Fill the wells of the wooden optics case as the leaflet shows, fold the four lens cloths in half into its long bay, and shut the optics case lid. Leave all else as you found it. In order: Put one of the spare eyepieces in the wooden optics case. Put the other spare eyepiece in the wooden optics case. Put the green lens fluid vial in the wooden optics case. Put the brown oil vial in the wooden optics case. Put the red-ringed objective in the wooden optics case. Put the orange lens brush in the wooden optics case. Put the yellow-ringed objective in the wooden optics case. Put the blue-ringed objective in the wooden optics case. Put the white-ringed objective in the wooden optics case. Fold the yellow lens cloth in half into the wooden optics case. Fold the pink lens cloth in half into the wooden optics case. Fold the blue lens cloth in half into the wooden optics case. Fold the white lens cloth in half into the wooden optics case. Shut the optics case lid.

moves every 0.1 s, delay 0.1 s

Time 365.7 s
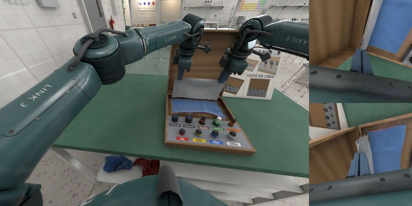C540 R579563360503597526489526404002e608518279 L531564367503597525489526404002e470521307 E506540

R500509497e503500497 L499510497
R500508494 L499508494
R499506492 L499507492
R499507491 L499507491
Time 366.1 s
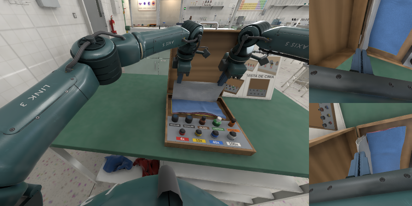C540 R579566358503597526490526404002e610519277 L530568365503597526489526404002e467521308 E506540

R499507491 L498507492
R499507492 L498508492
R499507492 L498508492
R500508492 L499508492
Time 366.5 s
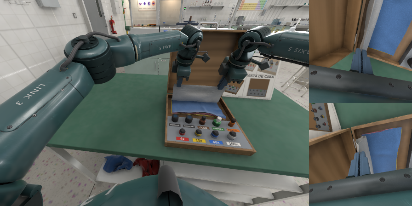C540 R578569355503597526490526404002e612520275 L530571361503597525489526404002e463522310 E506540

R500508492499500501500 L499507492
R499508492 L499508492499500501500
R499508492499500500500 L499508493
R500508492 L499508492
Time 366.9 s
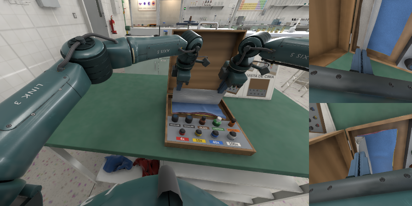C540 R578572351502597525489525404002e614521273 L530574358503597525489525404002e461522310 E506540

R499508492499500500500 L498508492499500500500
R499508491 L498508492
R500508492499500500500 L499508492499500500500
R500508492499500500500 L499508492499500500500
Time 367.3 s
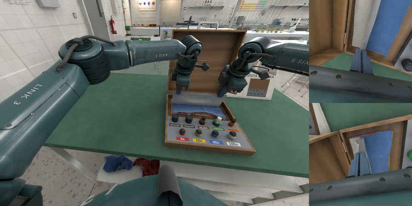C540 R578576348502597524489524403002e616522271 L529577354503597524489524404002e459523311 E506540

R500507493498500500500 L499508493
R499506494 L499506495499500500500
R500504495 L499504496499500501500
R500503497 L499503497
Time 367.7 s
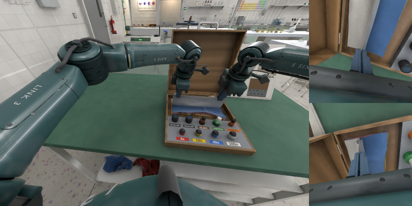C540 R577578345502598522489522403002e617523271 L529580352503597522489522403002e458524312 E506540

hold
hold
hold
R500501499 L500500499
R500502498 L500502498499500500500
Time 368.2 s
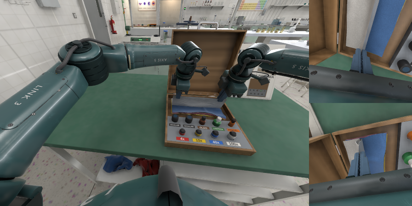C540 R577579345502598522489522403002e617523270 L529580351502598522488522403002e458524312 E506540

R500504496499500500500 L499503497
R500504496 L499504496
R500504495 L499504496
R500504495 L499505496499499500500
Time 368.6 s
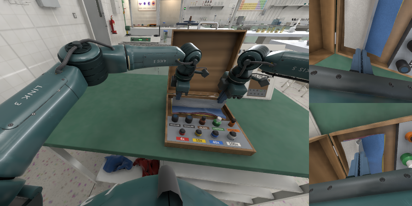C540 R577580343502598521490521403002e618524270 L529582350502598521488521403002e457525312 E506540

R500505496499501500500 L499505496
R500505496 L499504495
R500504496499500500500 L499504495
R500504495 L499504496499500500500
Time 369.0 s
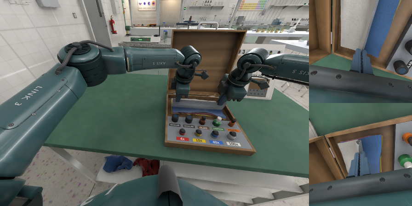C540 R577582342502598520489520403002e618525269 L528583348502598520489521403002e456525312 E506540

R500504495499500500500 L499504496
R500504496 L499504496499500500500
R500504496499500499500 L499504495
R500504496499500500500 L499505496499500500500
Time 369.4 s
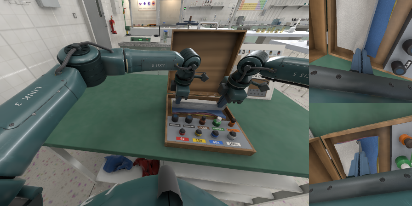C540 R577584340502598519489519402002e619525269 L528585346503598519489519402002e455526312 E506540

R500504495499500500500 L499505496
R500504495499500500500 L499504496499500501500
R500504495 L499503495499500501500
R500504495499500500500 L499504495
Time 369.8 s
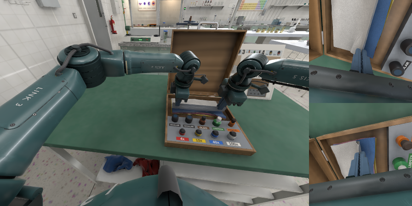C540 R576586338502598518489518402002e619526268 L528587344502598518489518402002e455526313 E506540

R500504495498500500500 L499504495499500500500
R500504495 L499504496499500500500
R500504496 L499504496498500500500
R500504496499500500500 L499504495
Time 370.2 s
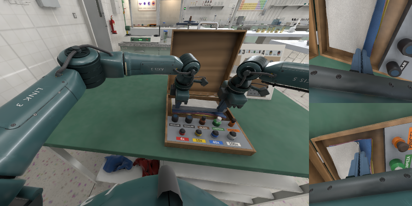C540 R576587336502599516489516402002e620526267 L528589342502599516489516402002e454527313 E506540

R500505495 L499504495e500499500
R500505495499500500500e500498499 L499504496499500501500e501498499
R500504495499500500500 L500504496
R500503495498500500500 L499503495499500500500
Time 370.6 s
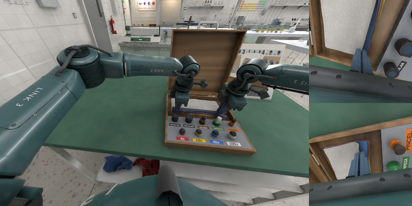C540 R576589334501599515489515402002e620526267 L528590341502599514489515402002e454527313 E506540

R500503495 L499503495499500500500
R500503496 L499503497
L500502498499500501500
L500501499
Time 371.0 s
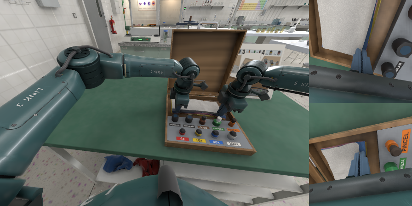C540 R576590332501599513489513401002e621526266 L527591339502599513489513401002e454527313 E506540

hold
R500500500
hold
R500500500499500499522 L499500500500500500522
hold
R500500500500500500500
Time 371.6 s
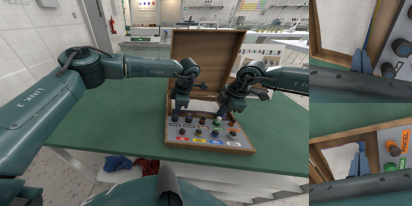C540 R576590332502599512489512401007e620526267 L527591339502599513489513401009e454527313 E506540

hold
hold
hold
hold
hold
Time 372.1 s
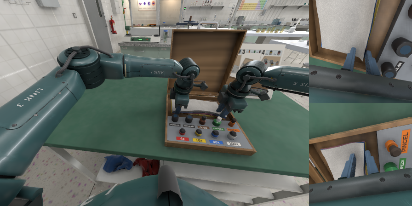C540 R576590332502599513489513401024e620526267 L527591339502599513489513401024e454527313 E506540

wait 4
R500494499 L500493499
R500487498 L500486497499500500500
R499477498499501500500 L500477496
R499472497498501500500 L499472496498500500500
R500469497498500500500 L499469497
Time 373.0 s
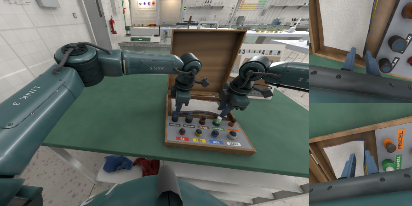C540 R576583332502599512488512401024e620524266 L527584338502599512489512401024e453523312 E506540

R500470496498500501500 L499469497498500500500
R500473497498500501500 L500473497498500501500
R499477498498500500500 L500478497
R499483499 L500484497499500500500
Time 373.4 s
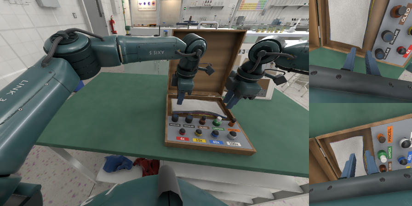C540 R576571330501600509488509401024e620520265 L527572337501600509489509401024e454518311 E506540

R500489499499500500500 L500489498499500500500
R501495499 L500494500
hold
hold
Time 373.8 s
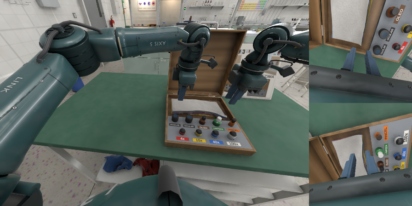C540 R576567330501600508488508401024e619519265 L527568336501600508489508401024e454517310 E506540

hold
R499493500501500500500e499494498 L493496498
R498485501502500500500 L484491497
R497474502504500499500 L473485495
R496468503506500499500 L466483493
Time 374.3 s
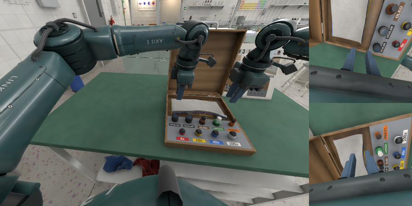C540 R575563330501600510489510401024e618516265 L523566335501600508489508401024e448515310 E506540

R495463504508500499500 L461484491
R493461505509500499500 L459487491
R492460507510500499500 L458491490
R492459509511500498500e492482498 L457494490
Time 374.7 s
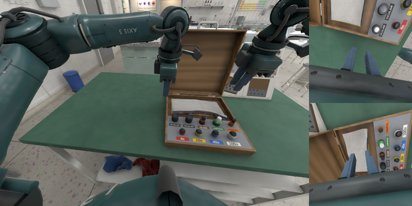C540 R573548332502598521489521403024e617511263 L506559332501600509489509401024e431512308 E506540

R490458511512500498500e490481499 L458496489499500500500
R489458513512500499500e489482500 L459497489
R488459515513500499500 L459497489
R489459517513500498500 L459497489
